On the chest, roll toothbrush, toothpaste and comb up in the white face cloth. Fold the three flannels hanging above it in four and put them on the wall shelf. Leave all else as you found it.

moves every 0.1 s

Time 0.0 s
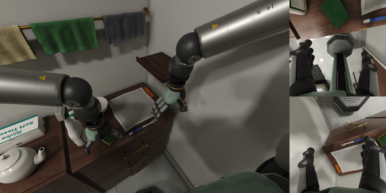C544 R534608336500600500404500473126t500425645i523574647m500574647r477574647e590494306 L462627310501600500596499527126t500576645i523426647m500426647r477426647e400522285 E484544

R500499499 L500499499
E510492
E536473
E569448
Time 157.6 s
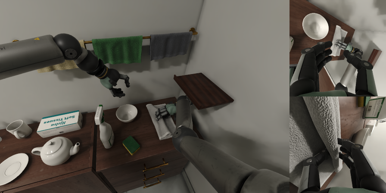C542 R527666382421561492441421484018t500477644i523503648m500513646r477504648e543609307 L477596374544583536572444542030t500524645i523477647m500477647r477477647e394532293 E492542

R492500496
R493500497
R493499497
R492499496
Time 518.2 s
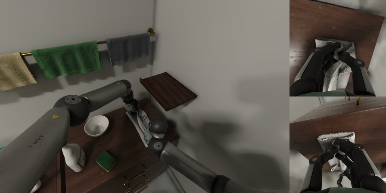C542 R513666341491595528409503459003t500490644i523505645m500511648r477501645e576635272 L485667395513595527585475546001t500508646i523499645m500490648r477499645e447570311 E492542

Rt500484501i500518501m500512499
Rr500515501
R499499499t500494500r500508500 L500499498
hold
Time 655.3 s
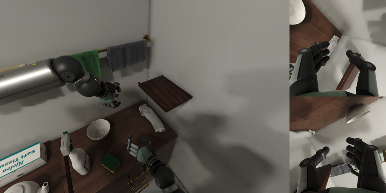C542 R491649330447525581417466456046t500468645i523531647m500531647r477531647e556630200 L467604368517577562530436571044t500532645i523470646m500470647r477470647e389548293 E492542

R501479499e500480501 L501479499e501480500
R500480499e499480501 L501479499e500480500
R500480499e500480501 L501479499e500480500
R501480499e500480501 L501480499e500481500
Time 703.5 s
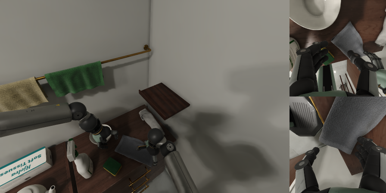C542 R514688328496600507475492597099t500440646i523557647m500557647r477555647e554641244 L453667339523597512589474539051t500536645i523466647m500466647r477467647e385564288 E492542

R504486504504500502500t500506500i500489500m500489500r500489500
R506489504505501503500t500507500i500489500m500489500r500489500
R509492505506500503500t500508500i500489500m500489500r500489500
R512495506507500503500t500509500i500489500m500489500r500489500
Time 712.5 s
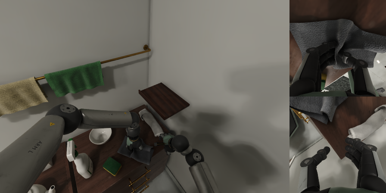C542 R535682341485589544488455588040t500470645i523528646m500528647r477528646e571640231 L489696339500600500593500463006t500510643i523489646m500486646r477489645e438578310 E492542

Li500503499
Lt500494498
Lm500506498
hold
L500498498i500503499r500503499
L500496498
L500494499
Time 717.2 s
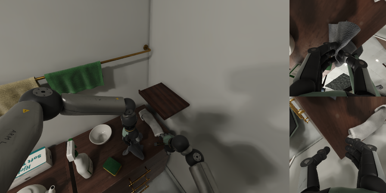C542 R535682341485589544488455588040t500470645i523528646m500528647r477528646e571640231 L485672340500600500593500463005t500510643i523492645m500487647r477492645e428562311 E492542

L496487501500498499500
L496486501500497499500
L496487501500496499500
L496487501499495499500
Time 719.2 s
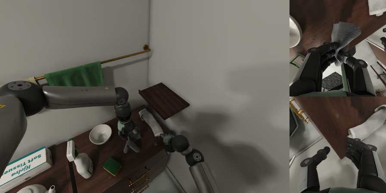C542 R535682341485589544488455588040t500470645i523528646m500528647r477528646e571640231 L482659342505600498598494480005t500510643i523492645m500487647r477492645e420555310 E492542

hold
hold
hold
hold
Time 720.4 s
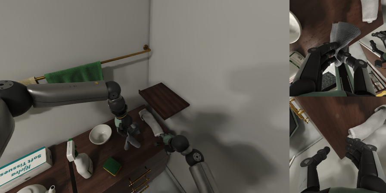C542 R535682341485589544488455588040t500470645i523528646m500528647r477528646e572640231 L481651345516599499598484492005t500509643i523492645m500487647r477492645e413553307 E492542

L498481503500493494500
L499480504500494495500
L499480504500494495500
L500479503500493494500
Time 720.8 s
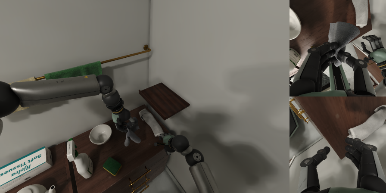C542 R535682341485589544488455588040t500470645i523528646m500528647r477528646e572640231 L481642347524597501597476501005t500509643i523492645m500487647r477492645e407551304 E492542

L499479503500493494500
L499478504500494494500
L500478503500494495500
L500479503501494495500
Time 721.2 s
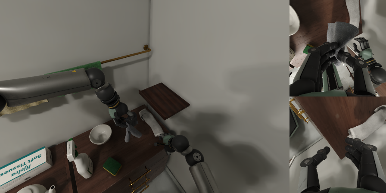C542 R535682341485589544488455588040t500470645i523528646m500528647r477528646e572640231 L480634349531595503594469510005t500509643i523492645m500487647r477492645e401549301 E492542

L501480503501494495500
L500484502501495496500
L501488501500497497500
L500493500
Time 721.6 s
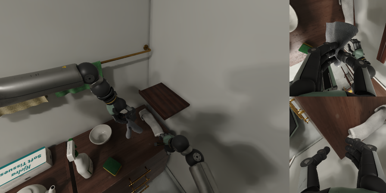C542 R535682341485589544488455588040t500470645i523528646m500528647r477528646e572640231 L481626351537593507591462517005t500509643i523492645m500487647r477492645e398548299 E492542

hold
hold
hold
hold
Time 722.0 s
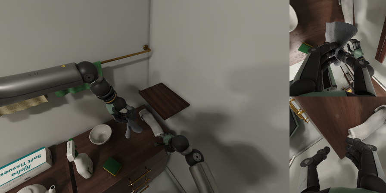C542 R535682341485589544488455588040t500470645i523528646m500528647r477528646e572640231 L480626351537593506591462518005t500509643i523492645m500487647r477492645e397547299 E492542

hold
L501499498
hold
hold
hold
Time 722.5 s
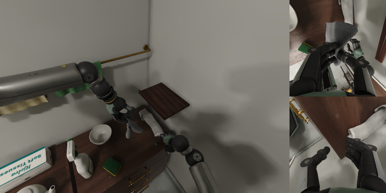C542 R535682341485589544488455588040t500470645i523528646m500528647r477528646e572640231 L481625351537593506591462518005t500509643i523492645m500487647r477492645e397548299 E492542

hold
L500500499501500500500
hold
hold
hold
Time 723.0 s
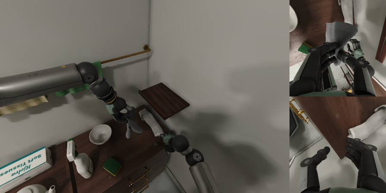C542 R535682341485589544488455588040t500470645i523528646m500528647r477528646e572640231 L481626351537593507591462517005t500509643i523492645m500487647r477492645e397548299 E492542

hold
hold
hold
hold
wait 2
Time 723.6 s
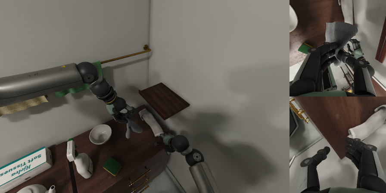C542 R535682341485589544488455588040t500470645i523528646m500528647r477528646e572640231 L481626351537593507591462517005t500509643i523492645m500487647r477492645e397548299 E492542

L500493500500499499500
L500486501500497497500
L501480502501496496500m500507498
L502476502502495495500
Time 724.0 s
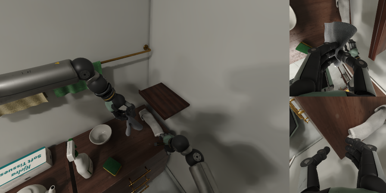C542 R535682341485589544488455588040t500470645i523528646m500528647r477528646e572640231 L481619352541591510588458521005t500509643i523492645m500487647r477492645e395546297 E492542

L502474503502495494500
L503473505502495493500
L504473506502495494500e494494495
L505474506502495494500e497491496
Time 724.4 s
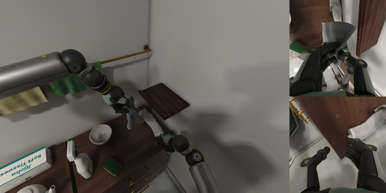C542 R535682341485589544488455588040t500470645i523528646m500528647r477528646e572640231 L483608355548586516582449526004t500509643i523492645m500487647r477492645e392545295 E492542

L506474507502495494500e496493496
L505475507502495494500e497498497
L506474508502495494500
L507475508502495494500
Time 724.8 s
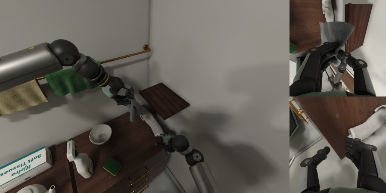C542 R535682341485589544488455588040t500470645i523528646m500528647r477528646e572640231 L485598358554582521576442530004t500509643i523492645m500487647r477492645e390542293 E492542

L509476508503496494500
L510476508503496494500
L511477510503496494500
L512478511503496495500
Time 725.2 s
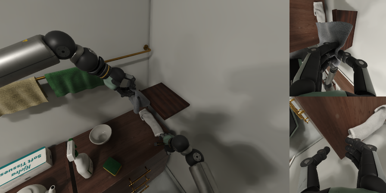C542 R535682341485589544488455588040t500470645i523528646m500528647r477528646e572640231 L489586364560575529567434533004t500509643i523492645m500487647r477492645e391541293 E492542

L514482513502496495500
L516486515502497496500
L518491516502497496500
L519493517502497497500
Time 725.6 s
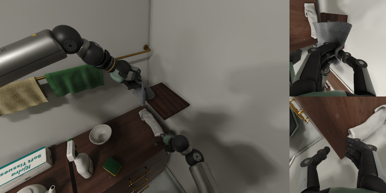C542 R535682341485589544488455588040t500470645i523528646m500528647r477528646e572640231 L495581370562571533562429534004t500509643i523492645m500487647r477492645e395540297 E492542

L520495517502498497500m500507498
L520495518502498498500
L520496517502498498500
L520496517
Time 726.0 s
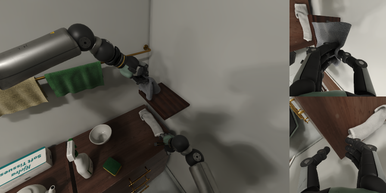C542 R535682341485589544488455588040t500470645i523528646m500528647r477528646e572640231 L505579379564568537558426534004t500509643i523492645m500487647r477492645e404540302 E492542

L519498517501499499500
L518498516501499499500
L515498512
L511498508
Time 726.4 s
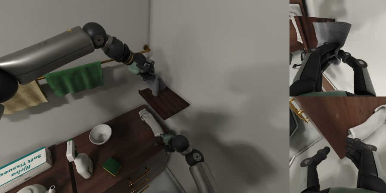C542 R535682341485589544488455588040t500470645i523528646m500528647r477528646e571640231 L513579386564567538558426534004t500509643i523492645m500487647r477492645e413540306 E492542

L505498503
L501499500
L499499499
hold
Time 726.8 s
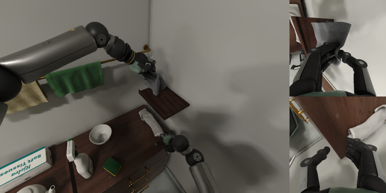C542 R535682341485589544488455588040t500470645i523528646m500528647r477528646e572640231 L514579387564567538557426534004t500509643i523492645m500487647r477492645e415540307 E492542

hold
hold
hold
hold
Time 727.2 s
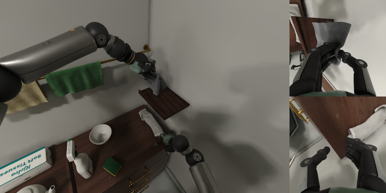C542 R535682341485589544488455588040t500470645i523528646m500528647r477528646e571640231 L514579387564567538557426534004t500509643i523492645m500487647r477492645e415540306 E492542

hold
hold
L503499501
L507500503
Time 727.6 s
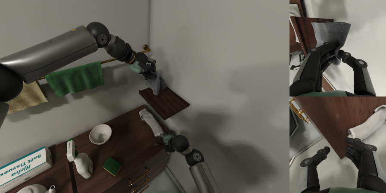C542 R535682341485589544488455588040t500470645i523528646m500528647r477528646e572640231 L515579388564567538557425534004t500509643i523492645m500487647r477492645e416540307 E492542

L512501506
L515501508
L517502509
L517503509
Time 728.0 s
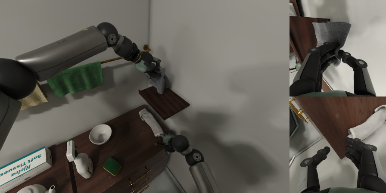C542 R535682341485589544488455588040t500470645i523528646m500528647r477528646e571640231 L521580392564567538558426534004t500509643i523492645m500487647r477492645e423539309 E492542

L517503509
L516503509
L516504509
L516505509
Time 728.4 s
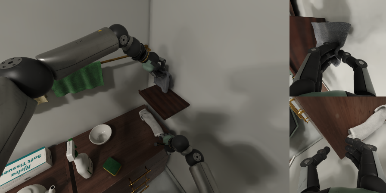C542 R535682341485589544488455588040t500470645i523528646m500528647r477528646e571640231 L529583396564567538557426534004t500509643i523492645m500487647r477492645e433540311 E492542

L515506509
L515507509
L514507508
L513507508
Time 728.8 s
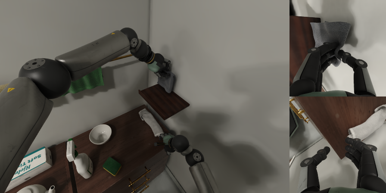C542 R535682340485589544488455588040t500470645i523528646m500528647r477528646e571640231 L535586401564567538557426534004t500509643i523492645m500487647r477492645e443541312 E492542

L510506506
L506504503
L502501500501499500500
L500499499
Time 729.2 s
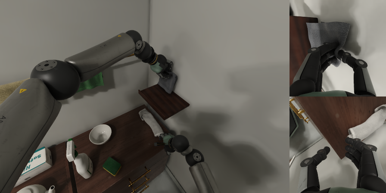C542 R535682340485589544488455588040t500470645i523528646m500528647r477528646e571640231 L538588403564567538557426534004t500509643i523492645m500487647r477492645e449542312 E492542

hold
hold
hold
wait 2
L498498498
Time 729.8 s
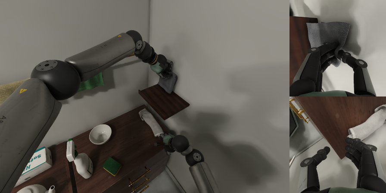C542 R535682341485589544488455588040t500470645i523528646m500528647r477528646e571640231 L538588403564567538557426534004t500509643i523492645m500487647r477492645e449542312 E492542

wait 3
L499499498
hold
hold
L498502497
L497505497
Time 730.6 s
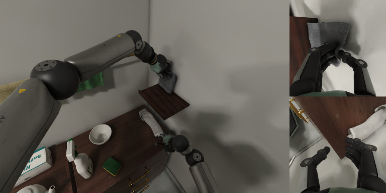C542 R535682341485589544488455588040t500470645i523528646m500528647r477528646e571640231 L538589403564567539557426534004t500509643i523492645m500487647r477492645e448542312 E492542

L497507497
L496509496
L494510494
L492509494
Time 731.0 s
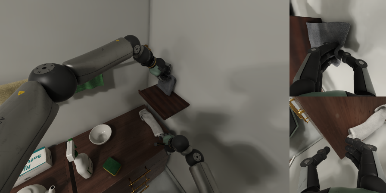C542 R535682341485589544488455588040t500470645i523528646m500528647r477528646e571640231 L536593402564567539557426534004t500509643i523492645m500487647r477492645e445545312 E492542

L491507493
L490506492
L490506492
L490506493
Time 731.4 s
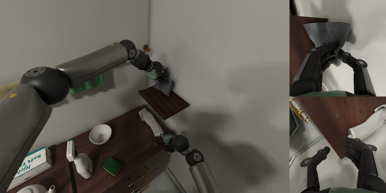C542 R535682341485589544488455588040t500470645i523528646m500528647r477528646e571640231 L533596399564567539557426534004t500509643i523492645m500487647r477492645e439547313 E492542

L490506493
L491506493499501500500
L491507493
L491507493499500501500
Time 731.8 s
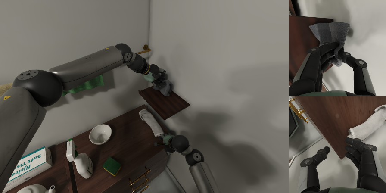C542 R535682341485589544488455588040t500470645i523528646m500528647r477528646e571640231 L529599397564567538558426534004t500509643i523492645m500487647r477492645e434549312 E492542

L491507493499500502500
L491507493499500503500
L492507493498500503500
L492506494498500503500
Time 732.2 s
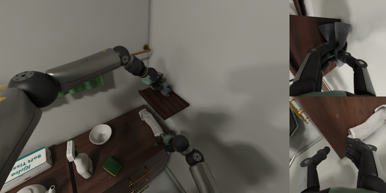C542 R535682341485589544488455588040t500470645i523528646m500528647r477528646e571640231 L525603394561570536560429536004t500509643i523492645m500487647r477492645e431549312 E492542

L494503496r500501500
Li500502500
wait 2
Lt500493497r500501499
hold
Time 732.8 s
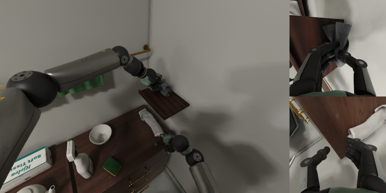C542 R535682341485589544488455588040t500470645i523528646m500528647r477528646e571640231 L524604394560572536562430537004t500509643i523492645m500487647r477493645e430549312 E492542

R499499498 L500497498
R498499497 L500494499
R497498495 L501490499501500499500
R496498494 L501486499
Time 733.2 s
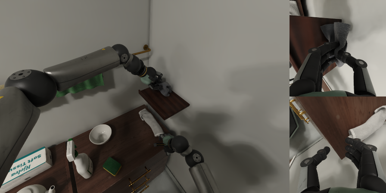C542 R535682340485589544488455588040t500470645i523528646m500528647r477528646e572640230 L525602394560571536561430536004t500509643i523492645m500487647r477493644e430548312 E492542

R495498493 L500483499501500499500
R493498491500499500500 L500482499501500498500
R492497490 L499483499
R492497490500499500500 L499483499
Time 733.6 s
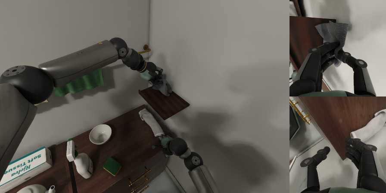C542 R531681336484589543487455588040t500470645i523528646m500528647r477528646e575639229 L525594394562569537560428536004t500509643i523492645m500487647r477493644e430545311 E492542

R492497489 L499482499
R491497488500499500500 L499482499
R492497489 L497482498
R492497490500499500500 L495483498
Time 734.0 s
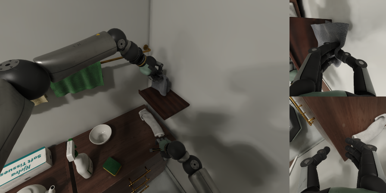C542 R528680331484589543486455588040t500470645i523528646m500528647r477528646e579638228 L524587394562569537560428535004t500509643i523492645m500487647r477493644e430541311 E492542

R493497491 L493484498
R494498492 L492484498
R495498494 L492486498
R496498495500499500500 L494490498
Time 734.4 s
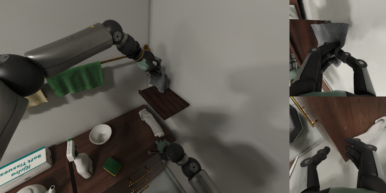C542 R526679329484589543486455588040t500470645i523528646m500528647r477528646e583637228 L521581394562569537560428535004t500509643i523492645m500487647r477493644e428537310 E492542

R497499497 L496493498
R498499498
hold
hold
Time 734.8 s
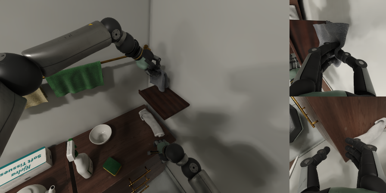C542 R525679328484589543485455588040t500470645i523528646m500528647r477528646e583637228 L520579394562569537560428535004t500509643i523492645m500487647r477493645e428537310 E492542

hold
hold
hold
R498499499
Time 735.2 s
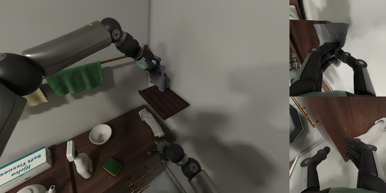C542 R525679328483589543485455588040t500470645i523528646m500528647r477528646e583637228 L520579394562569537560428535004t500509643i523492645m500487647r477493645e428537310 E492542

hold
hold
hold
hold
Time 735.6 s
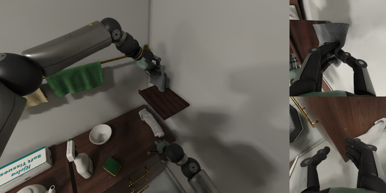C542 R525679328483589543485455588040t500470645i523528646m500528647r477528646e583637228 L520580394562569537560428535004t500509643i523492645m500487647r477493644e428537310 E492542

hold
hold
hold
hold
